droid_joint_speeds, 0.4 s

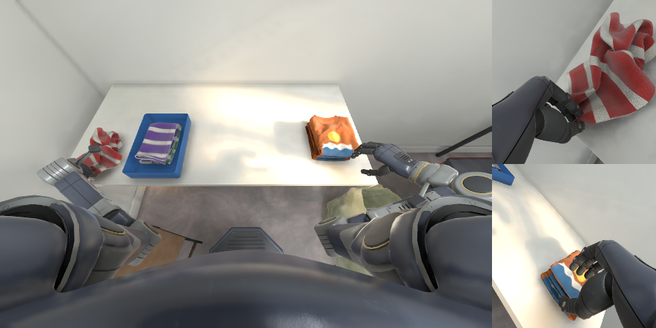R joints 47 17 22 106 60 -115 -67, 359 -387 177, 32 18 -93, 81 46 37, 44, tips 15 17 125, 21 76 125, 4 76 126, -13 77 122, -28 79 109. L joints 64 23 -12 79 0 -58 7, 381 642 46, 6 10 -99, -51 -85 -12, 2, tips 15 -36 125, 21 -52 126, 4 -53 126, -13 -47 121, -28 -49 109. Torso joints 624. Base. Head 0 62. Camera 97 0 666, 47 0 -88, 0 -100 0

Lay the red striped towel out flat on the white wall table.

[0.00, 0.00, 0.00, 0.00, 0.00, 0.00, 0.00, 0.54, 0.000, 0.000, 0.000, 0.000, 0.000, 0.000, 0.000, 0.000, 0.000, 0.000, 0.000, 0.000, 0.000, 0.000, 0.000, -0.03, 0.09, 0.00, 0.12, 0.03, -0.10, -0.03, 1.00, 0.000, 0.000, 0.000, 0.000, 0.000, 0.000, 0.000, 0.000, 0.000, 0.000, 0.000, 0.000, 0.000, 0.000, 0.000, 0.000, 0.000, 0.000, 0.000, 0.00, 0.00]
